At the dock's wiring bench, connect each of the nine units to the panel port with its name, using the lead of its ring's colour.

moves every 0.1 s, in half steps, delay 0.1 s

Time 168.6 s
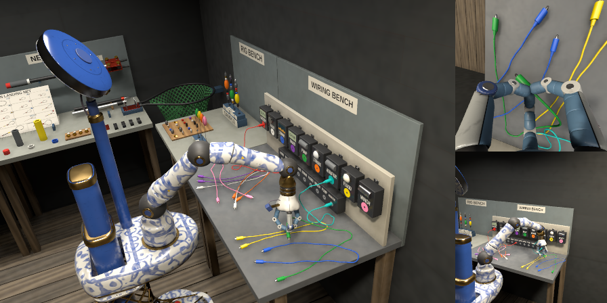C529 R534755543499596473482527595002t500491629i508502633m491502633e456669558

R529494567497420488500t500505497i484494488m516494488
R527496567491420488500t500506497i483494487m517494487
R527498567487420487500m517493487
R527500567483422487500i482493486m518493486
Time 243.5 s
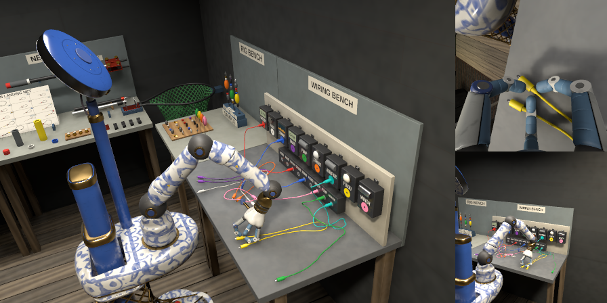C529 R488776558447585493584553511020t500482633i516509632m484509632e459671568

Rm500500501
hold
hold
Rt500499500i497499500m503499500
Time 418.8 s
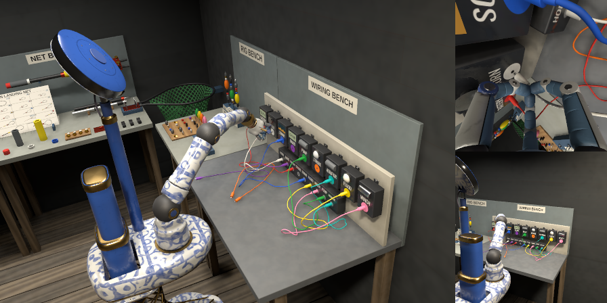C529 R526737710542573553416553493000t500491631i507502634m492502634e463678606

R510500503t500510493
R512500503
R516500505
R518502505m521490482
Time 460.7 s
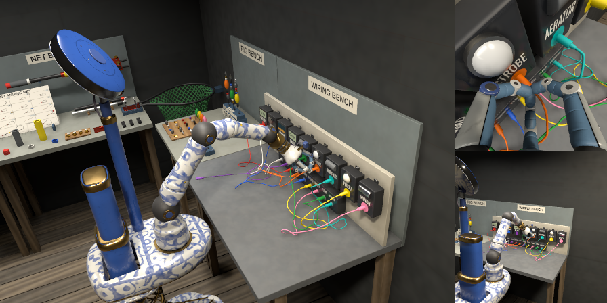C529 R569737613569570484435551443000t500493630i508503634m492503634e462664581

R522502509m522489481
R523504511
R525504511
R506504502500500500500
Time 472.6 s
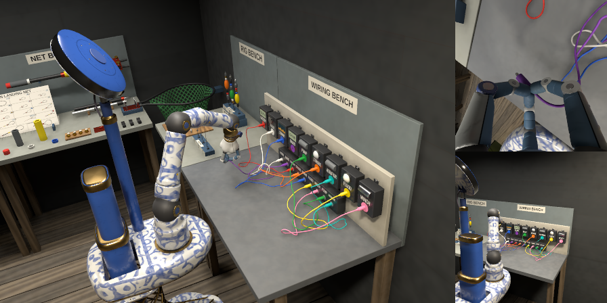C529 R479747668487595527532530410002t500491629i509501633m491501633e436657595

R575480476520582503500t500506497i483494487
R577482476522580507500i482493486m518493486
R577484476526576509500t500507496i481493485m519493485
R577484476529574512500i480492484m520493484
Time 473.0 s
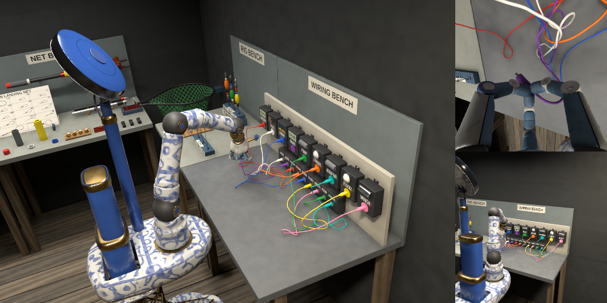C529 R498743662508589544468544416002t500491629i509501633m491501633e434654587

R581484474533572514500t500508495i480492483m521492483
R585486476537570518500t500509494i479492482m521492482
R589486479539566520500
R593486487539560520500
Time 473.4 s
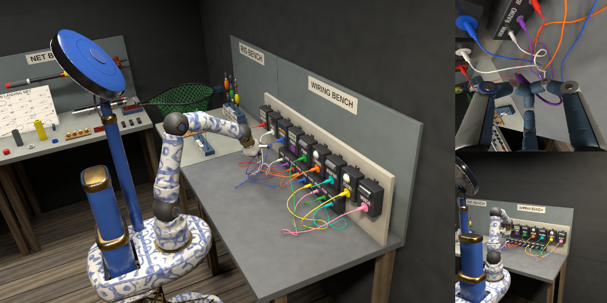C529 R516739657525578557427554458001t500491630i508501634m492501634e438654585

R594488493537552518500
R584494504529536514500i479491482
R569496514520522509500
R549498517
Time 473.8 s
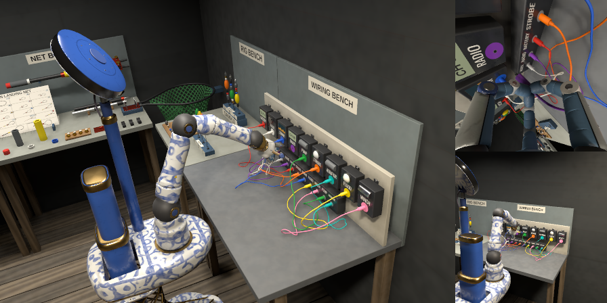C529 R533737656536569564413549496001t500491630i508501634m492501634e445657587

R531498514
Rt500508495i480492484m520493484
R502498502t500505497i483494487m517494487
hold
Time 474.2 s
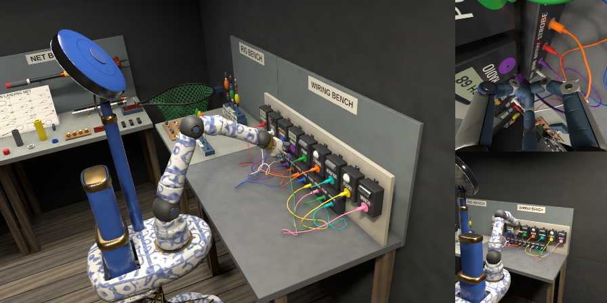C529 R541737659537567565412547501001t500491630i508501634m492501634e450661590

Rt500506497
hold
R500500500
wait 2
Rt500506496
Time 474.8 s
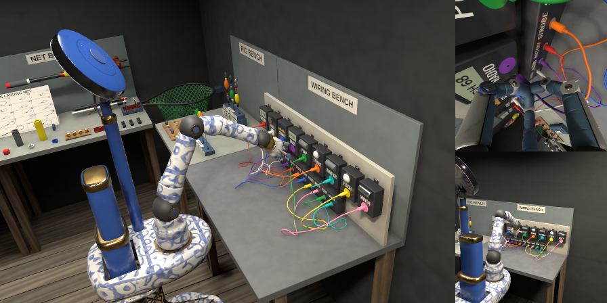C529 R541737659537567565412548501001t500491630i508501634m491501634e450661590

hold
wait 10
R504500502e499504510
R508500504
R510500505
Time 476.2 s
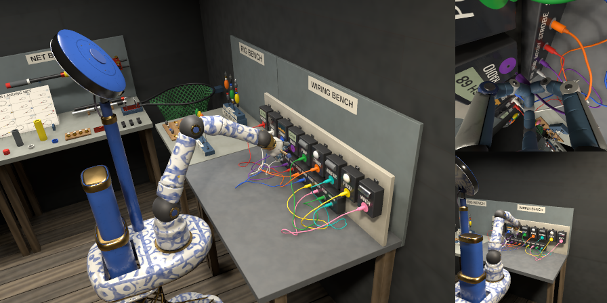C529 R542737659537567565412548501001t500491630i508501634m491501634e449661591

R508500502
R508500502
R508498504
R508498504
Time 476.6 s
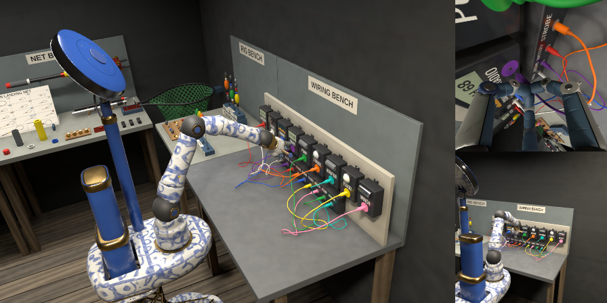C529 R544737660537567565412548501001t500491630i508501634m491501634e451662593

R508500504
R510500503
R510500503
R508498502
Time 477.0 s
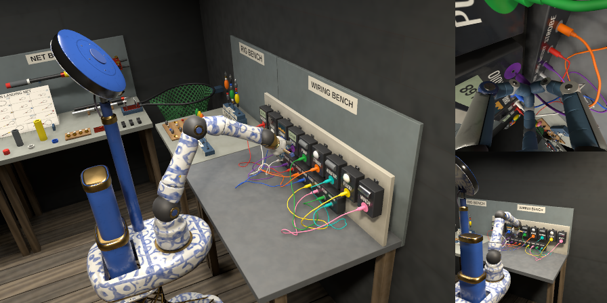C529 R545737661537567565412548501001t500491630i508501634m491501634e452663594

R508500502
R508500502
R510500505m518494487
R510500505t500507495i482493485m519493485
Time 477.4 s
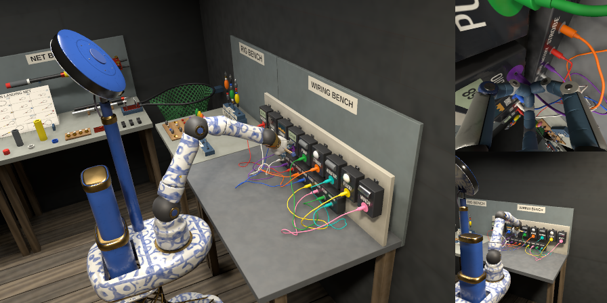C529 R547737662537567565412548501001t500492630i508502634m491501634e453664594

R512500505t500508495i480491483m521492483
R512500505t500509494i479490481m522491481
R514500505i478490481
R518500507m523490480
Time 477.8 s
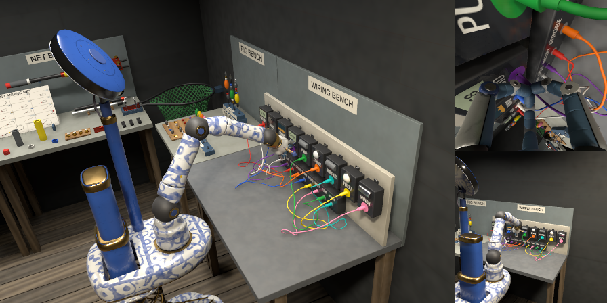C529 R548737662537567565412548501000t500493630i508503634m491502635e454665595

R516500507
R516500507
R520502509
R521500511t500508494
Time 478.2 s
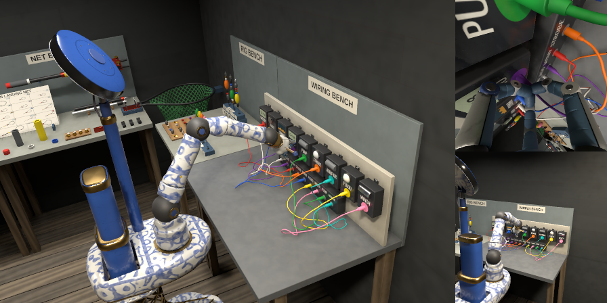C529 R549737662537567565412547500000t500494630i508504634m492503635e455666596

R525502511
R527502513
R504504504i477486481
hold
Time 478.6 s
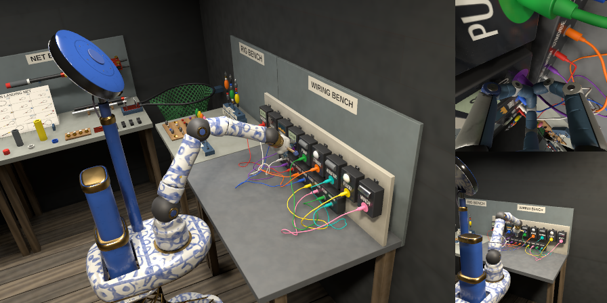C529 R549737662537567565412548501000t500495630i508505634m492504635e455666595

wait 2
R508502504
hold
R506502504
R500500502
R496500502
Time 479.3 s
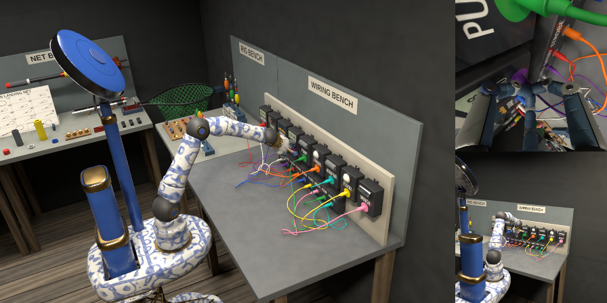C529 R549737662537567565412548501000t500494630i508504635m492503635e455666595

R494500500
R494500500t500509493i477489480
R494500498t500509494i479490482m522491482
R494500498t500510492i477490479m523490479
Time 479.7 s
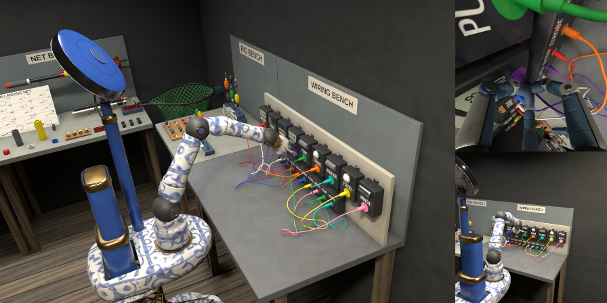C529 R548737662537567565412548501000t500492631i508501635m492501635e454665595

hold
Rt500511492m524491479
hold
hold
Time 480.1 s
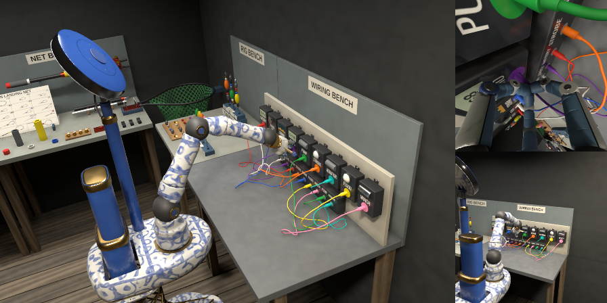C529 R548737662537567565412548501000t500492631i508501635m492500636e454665595

hold
Ri477490479
hold
hold
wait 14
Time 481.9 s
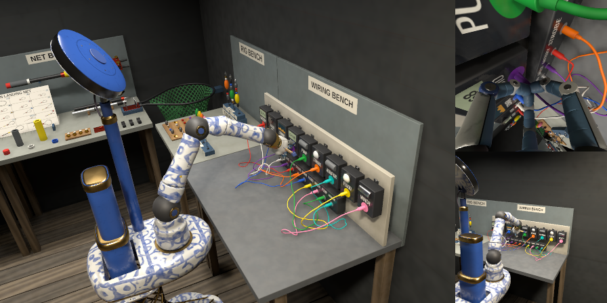C529 R548737662537567565412548501000t500492632i508501635m492500636e454665595

hold
Rt500512491
hold
Rm524491478
hold
Rt500511492i478491481m522491480
Rt500504495i487496487m513496487
Rt500495500i501504495m500504495
Rt500491501i508508497m493508497
Rt500491502i509509498m492509498
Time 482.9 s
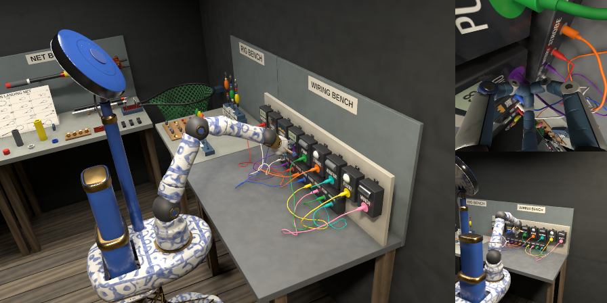C529 R548737662537567565412548501003t500490631i508502633m491501633e454665595

Rm492508500
Ri504502501m496503501
Rt500498501i501500501m499501501
hold
hold
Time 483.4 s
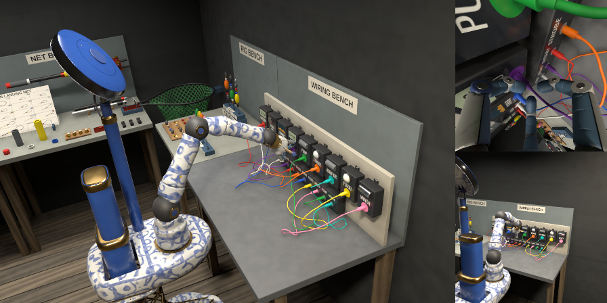C529 R547737662537567565412548501021t500481633i516509633m484509633e454665595

Rt500501500i499500500
hold
R498496498
R492490492
R483482481
R466474466
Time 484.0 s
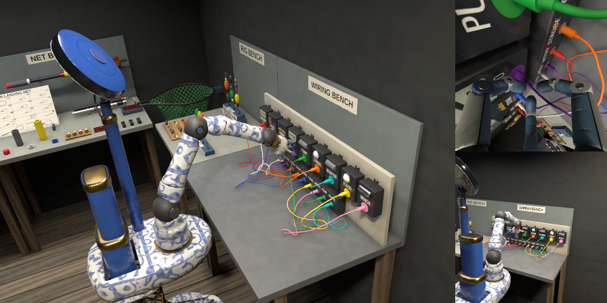C529 R546736661537567565412548501020t500482633i516509633m484509633e453664594

R446468457
R424466450
R409468449
R398472451
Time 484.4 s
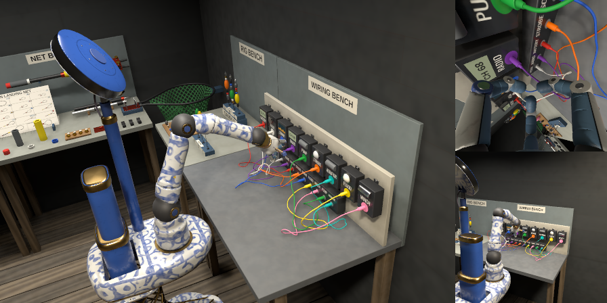C529 R531729650538566565413548501020t500482633i516509633m484509633e438653581

R396476453500500502500
R396478455
R400480457
R414484463
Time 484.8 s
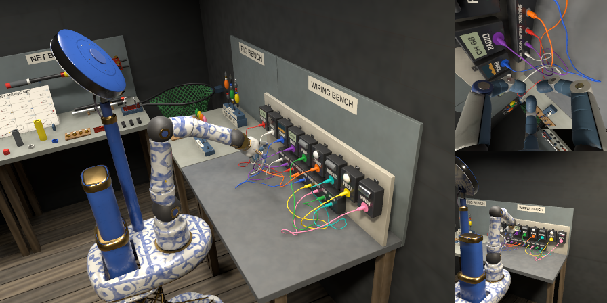C529 R509723640538566565413549502020t500482633i516509633m484509633e420648563

R431488472
R455492482
R474494491
R490498495
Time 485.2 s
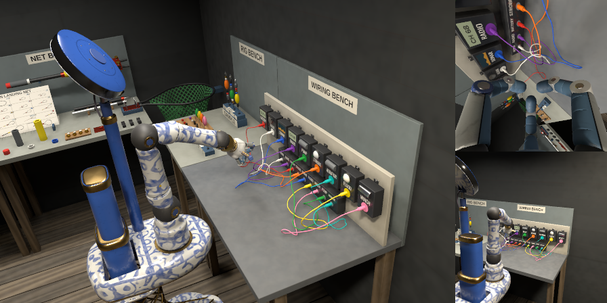C529 R498721636538566565412548502020t500482633i515509633m484509633e412649553

hold
hold
hold
hold
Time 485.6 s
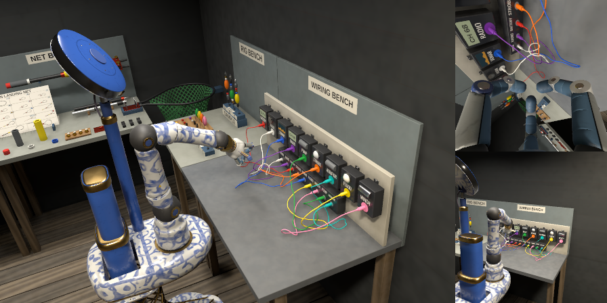C529 R498722636537566565412548501020t500482633i515509633m484509633e411649553

hold
hold
hold
hold
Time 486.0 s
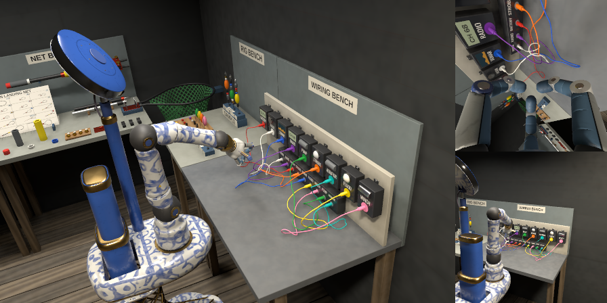C529 R498722636537567565412548501020t500482633i515509633m484509633e411649553

done
